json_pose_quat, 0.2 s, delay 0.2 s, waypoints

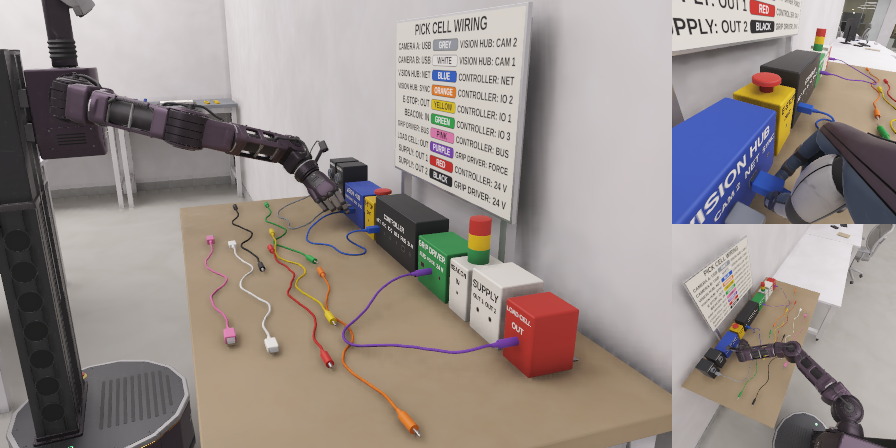R 657 -401 45, 57 -2 -82, -4 -100 0, 4, tips 12 28 104, 13 51 106, 6 37 57, -8 34 52, -17 33 47. Base. Camera 190 -1621 417, 33 90 -30, 94 -35 -2
{"arm": {"position": [0.657, -0.401, 0.045], "rotation": [0.005, 0.954, -0.017, 0.299], "gripper": 0.004, "thumb": [0.012, 0.028, 0.104], "index": [0.013, 0.051, 0.106], "middle": [0.006, 0.037, 0.057], "ring": [-0.008, 0.034, 0.052], "little": [-0.017, 0.033, 0.047]}, "base": [0.000, 0.000, 0.000]}

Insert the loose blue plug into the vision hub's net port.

{"arm": {"position": [0.665, -0.398, 0.045], "rotation": [0.002, 0.953, -0.051, 0.299], "gripper": 0.000, "thumb": [0.016, 0.055, 0.091], "index": [0.019, 0.021, 0.090], "middle": [0.006, 0.037, 0.054], "ring": [-0.008, 0.034, 0.049], "little": [-0.017, 0.033, 0.044]}}
